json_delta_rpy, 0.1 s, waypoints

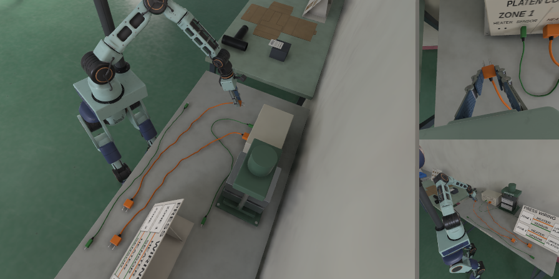R 400 527 84, 33 25 -91, 61 -80 0, 33. Base. Camera 923 -224 1071, -37 40 -84, 66 74 6

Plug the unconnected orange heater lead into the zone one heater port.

{"arm": {"position": {"x": 76.1, "y": -4.8, "z": -17.5}, "rotation": {"roll": 0.2, "pitch": -0.3, "yaw": -14.6}, "grip": 0.00}, "base": {"forward": 0.1, "left": 0.3, "turn_left": 0.0}}
